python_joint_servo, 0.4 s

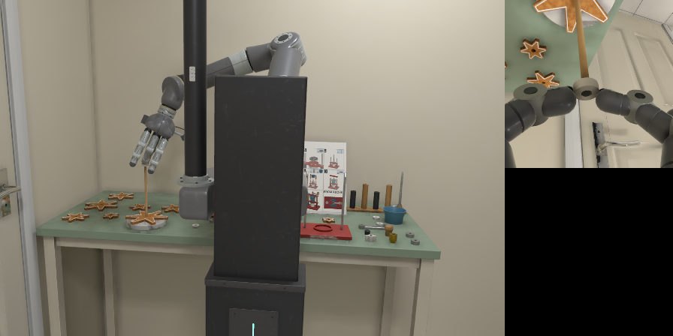R joints 14 52 80 113 -54 57 -132, 345 434 220, -23 36 -91, -95 -30 12, 16, tips 0 -23 157, 30 96 175, 0 16 160, -30 95 176. Torso joints 836. Base. Camera -1032 -82 491, 98 10 -19, 11 -99 2
arm.servo_j([0.252, 0.912, 1.404, 1.980, -0.941, 0.990, -2.300])
arm.gripper.move(0.016)
arm.move_thumb(0.000, -0.023, 0.157)
arm.move_index(0.030, 0.096, 0.175)
arm.move_middle(0.000, 0.016, 0.160)
arm.move_ring(-0.030, 0.095, 0.176)
torso.move(0.836)
base.move(0.000, 0.000, 0.000)

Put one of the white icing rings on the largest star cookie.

arm.servo_j([0.230, 0.952, 1.354, 2.001, -0.987, 0.933, -2.262])
arm.gripper.move(0.002)
arm.move_thumb(0.000, -0.019, 0.156)
arm.move_index(0.030, 0.095, 0.175)
arm.move_middle(0.000, 0.010, 0.157)
torso.move(0.837)
